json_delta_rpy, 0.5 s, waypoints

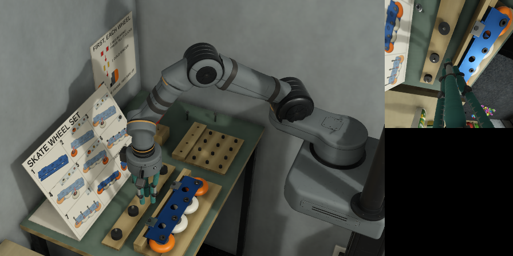R 547 224 88, -1 -1 -100, -42 -91 1, 21. Base. Camera -27 1135 1304, 32 -68 -66, -90 -43 1

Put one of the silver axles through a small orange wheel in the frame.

{"arm": {"position": {"x": 104.4, "y": -92.2, "z": -13.0}, "rotation": {"roll": -0.2, "pitch": -0.3, "yaw": 4.8}}}
